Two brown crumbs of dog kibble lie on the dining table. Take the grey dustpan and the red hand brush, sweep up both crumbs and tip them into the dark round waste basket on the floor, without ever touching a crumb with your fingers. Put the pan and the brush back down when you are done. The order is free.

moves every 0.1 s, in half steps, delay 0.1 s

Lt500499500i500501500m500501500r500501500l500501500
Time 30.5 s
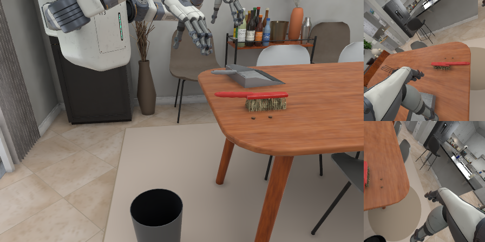C526 R506537447501600500577499436096t515488623i521606624m504606625r487607622l472604602e426512441 L543532545500600499423500564096t515512623i521394624m504394625r487393622l472396602e506528608

R480498490500502500500 L501504503500502500500t500497501i500502501r500502500l500501501
R450494475500504500500 L502510505502506501500t500489503i500506502m500505500r500505500l500503502
R419488460500508500500 L502516510504510502500t500495501i500504501m500501500
R397484451500510500500 L504522512506514502500t500492501i500505501m500501500r500505500l500504502
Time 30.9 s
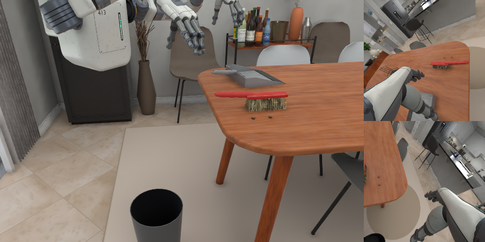C526 R499536443501600499576499434096t515488623i521606624m504606625r487607622l472604602e422513438 L543533546499600500425499566093t515506625i521398626m504397625r488397622l472398603e505528609

R388480447502512501500 L505526515506514502500t500500499i500501499m500505500
R383478443501512503500 L506528516507514503500t500500499m500505500r500504500l500502501
R384476441501512503500 L506530518507516503500t500500499i500496498m500505500r500504500l501500500
R386476442502512501500 L506532518507516503500t500497500i500497498m500505500r500504500l500501501
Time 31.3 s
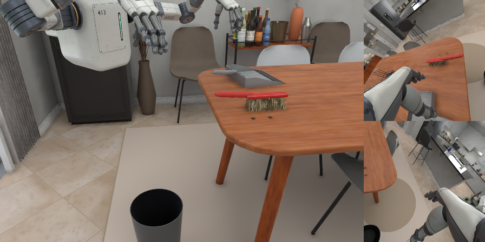C526 R474531431501600500569499428096t515488623i521606624m504606625r487607622l472604602e400513432 L544539550497600505433494574085t515503624i521405627m504401625r488402622l472401605e503528613

R385474444499510502500 L507536520509516504500t500496500i500503498m500505500r500505500
R386472442499510502500 L508540523509518504500t500499500i500498499m500501500r500501500l500503501
R390470441502512501500 L509546525509520504500t500489501i500497499m500502500r500501500l500503501
R392470442502512501500 L508552527512520503500t500495500i500498499m500505500r500505500l500505502
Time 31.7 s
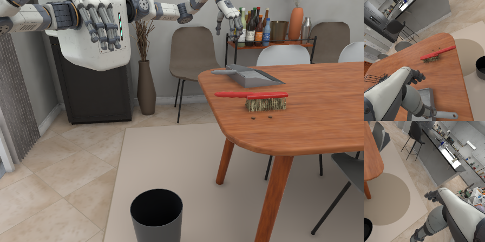C526 R449525418501600500563499422096t515488623i521606624m504606625r487607622l472604602e378514433 L546548555495599512443488582079t515500624i521405626m504405625r488406622l473405607e500528616

R400472448499510502500 L510562534516522504500i500508499l500505502
R416476457499508502500 L513574542519524506500t500498499m500505500r500505500l500504501
R448486474499506502500 L515586547522526505500t500497500i500508499m500505500r500505500
R477494488 L515596552524526504500m500505500
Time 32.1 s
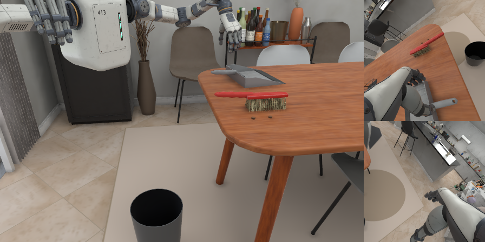C526 R428520408500600500557500418096t515488623i521606624m504606625r487607622l472604602e364514438 L548562564495597525459475588067t515493624i521412625m504411625r488412622l473412610e499533616

L514586549523522503500t500495500i500502500m500502500
L511572541519518501500t500488499i500505500m500502499
L507546525511512500500t500501500i500501500m500501500
L502520510504506500500
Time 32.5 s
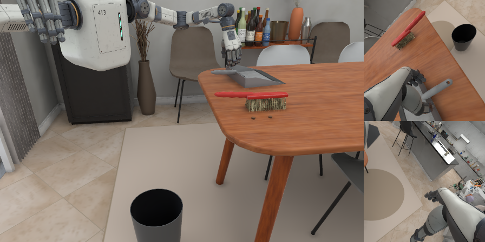C526 R427520407500600500556500417096t515488623i521606624m504606625r487607622l472604602e362514438 L551580574498592540473461588054t515485624i521417625m504415625r488415622l473412609e497537617

L501502503
Lt500502500
Lt500499500i500501500m500501500r500501500l500501500
L500508500t500497500i500502500r500502500l500502500
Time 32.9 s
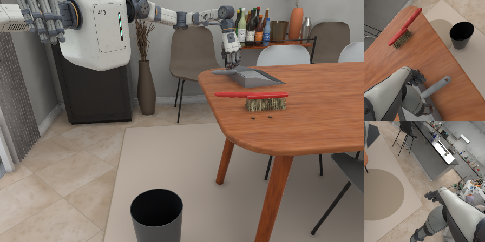C526 R427520407500600500556500417096t515488623i521606624m504606625r487607622l472604602e362514438 L551581575499591541475460588060t515491625i521416625m504416625r488415622l473413609e496538617

L501520503t500492500i500505500m500502500r500504500l500503500
L500534504t500497500i500502500l500503500
L500544504t500490499i500506500m500504500r500503500l500503500
L500544504t500499500i500501500m500501500
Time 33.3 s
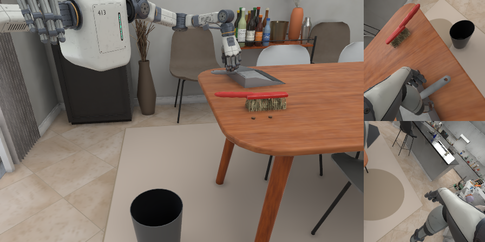C526 R427520407500600500557500417096t515488623i521606624m504606625r487607622l472604602e362514438 L551587576499591541474460588052t515485625i521419625m504417625r488419622l473416609e496539617

L500536504t500493499i500504500m500502500
L499522502t500504500i500499500m500502500
L500508500
L500502500
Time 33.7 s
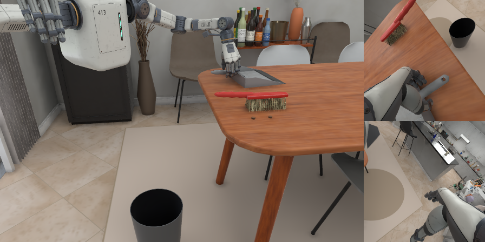C526 R427520407500600500557500417096t515488623i521606624m504606625r487607622l472604602e362514438 L551593576499591541474460588046t515482624i521422625m504420625r488420622l473418609e494542617

hold
Lt500499500i500501500m500501500r500501500
Lt500488500i500512500m500512500r500512500l500511500
hold
Lt500489500i500512500m500512500r500512500l500510500
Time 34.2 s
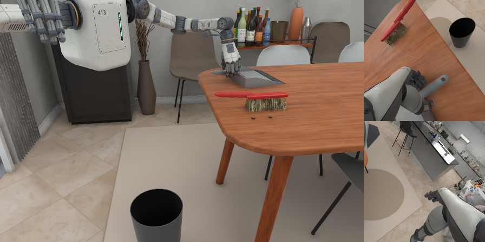C526 R427520407500600500556500417096t515488623i521606624m504606625r487607622l472604602e362514438 L551593576499591541474460588037t515479624i521428625m504428626r488426622l473424610e494543617

Lt500490500i500512500m500512500r500512500l500511500
Lt500491500i500510500m500508500r500511500l500512500
Lt500495498i500502499m500501499r500505500l500506500
Lt502479493i500506497m500502497r500503499
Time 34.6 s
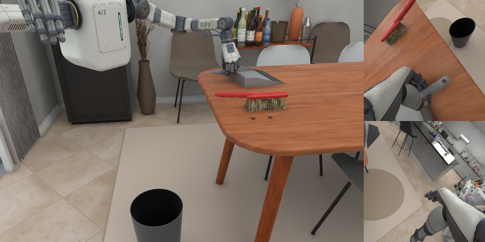C526 R427520407500600500556500417096t515488623i521606624m504606625r487607622l472604602e362514438 L551593576499591541474461588022t515474626i521438626m504437627r488439622l472438610e494543617

Lt504467486i500513494m500506496r500502499
Lt504467486i499516494m500508496r500505498
Lt503467486i499519493m500511496r501506498l500503500
L497500501502506501500
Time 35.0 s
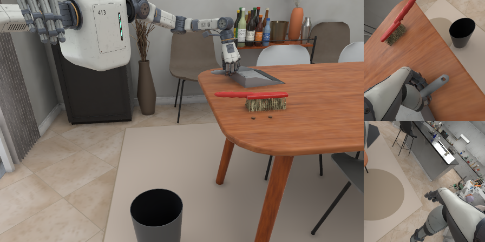C526 R427520407500600500556500417096t515488623i521606624m504606625r487607622l472604602e362514438 L551593576499592540475461589019t516471624i521436625m504436625r487438622l472438610e494543617

L493500501502518501500
L489500500502532501500
L486500498502540501500
L485500500502544501500
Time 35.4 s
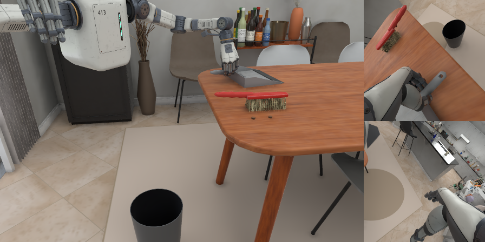C526 R427520407500600500556500417096t515488623i521606624m504606625r487607622l472604602e362514438 L550593576506592540490461592019t519471624i520436625m503438625r488442621l472441610e494542617

L484500502502548501500t498467486i500520493m501507497r500502499
L482500501502548501500
L481502503502546501500t494468486i500521492m501505498
L482502506502546501500
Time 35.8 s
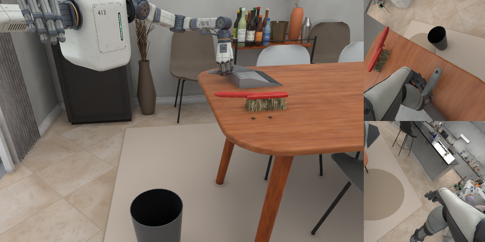C526 R427520407500600500556500417096t515488623i521606624m504606625r487607622l472604602e362514438 L547593576520591535522461589017t522470624i520435626m504440624r488445620l472441610e493541618

L484502508504548502500t492468486
L485502511504548502500
L486502512501548503500t490469486i502523492
L489502511502546501500
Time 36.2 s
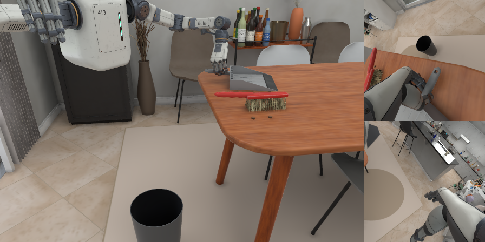C526 R427520407500600500556500417096t515488623i521606624m504606625r487607622l472604602e362514438 L544593578531591526551461576017t522470624i519435626m504440624r488445620l472441610e492540620

L494502508504546502500
L497502503504546502500t489468486i500522492
L500502500504546502500
L502502496504544500500
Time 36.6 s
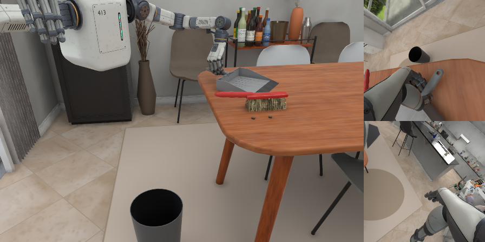C526 R427520407500600500556500417096t515488623i521606624m504606625r487607622l472604602e362514438 L543593578538592514574461555018t521470624i521435626m504439624r488445620l472441610e492539620

L503502493503544499500
L506502490503544499500t490468485
L507502488503544499500
L508502490503538499500
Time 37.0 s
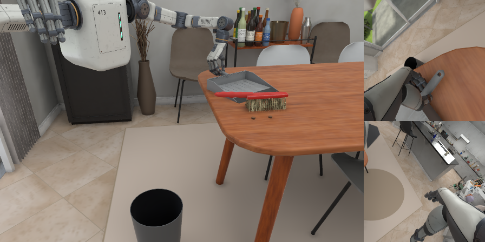C526 R427520407500600500556500417096t515488623i521606624m504606625r487607622l472604602e362514438 L544593576540592501588461529019t519470624i521435626m504438625r488445620l472441610e495537618

L506502490503532499500
L505500493503522497500t491467485i499520492
hold
hold
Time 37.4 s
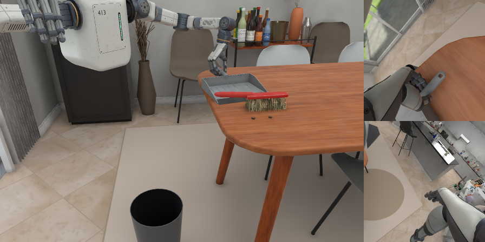C526 R427520407500600500556500417096t515488623i521606624m504606625r487607622l472604602e362514438 L545593574540592493592461511019t516471624i520436625m504438625r488444620l472441610e498539615

Lt495469487i500519493
Lt496484495i501509497m500503499r500501500
Lt501500500i500499500m500501500r500501500
Lt501502500i500497500m500498500r500498500l500497500
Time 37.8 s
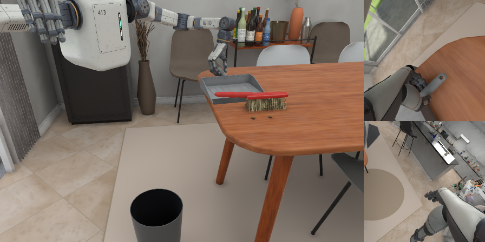C526 R427520407500600500556500417096t515488623i521606624m504606625r487607622l472604602e362514438 L545593574540592493592461510020t515472624i520436625m504437625r488442620l472441610e498539615

Lt501503499i500495500m500495500r500496500l500495500
Lt500510499i500488500m500487500r500485500l500483500
Lt499516499i501485500m500484500r500479501l500483500
Lt499512500i501490500r500484501l500487500
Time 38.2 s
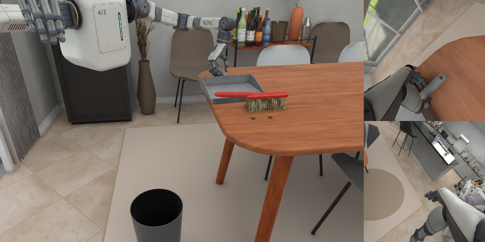C526 R427520407500600500556500417096t515488623i521606624m504606625r487607622l472604602e362514438 L545593574540591494591460510037t516479624i520427625m504428625r488432621l472429610e498539615

Lt500505500r500491501l500491499
hold
hold
L500486500
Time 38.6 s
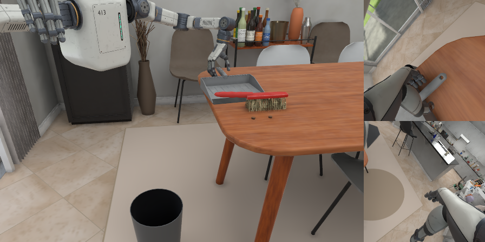C526 R427520407500600500556500417096t515488623i521606624m504606625r487607622l472604602e362514438 L545593574541591494591460510053t515488624i521420625m504420625r488419622l472417609e498539615

L500460500i500499500m500499500r500499500l501499500
L496434494500496500500e506464507
L486418486500490500500t500501500i500499500r500499500e507450509
L472432473500478496500t500503500i500497500m500497500r500497500l500497500e499460513
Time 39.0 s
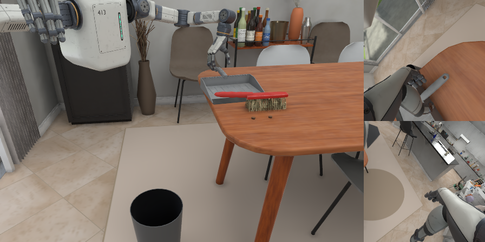C526 R427519407500600500556500417096t515488623i521606624m504606625r487607622l472604602e362514438 L545582573541591495591460512053t515487624i521419625m504419625r488419622l473416609e499535616

L456462456500464494500t500501500i500499500m500499500r500499500l500499500e495476511
L460486445499458497500t500504500i500495500m500496500r500496500l500496500e502510496
L484498439497460501500
L501504435497462503500i500497500
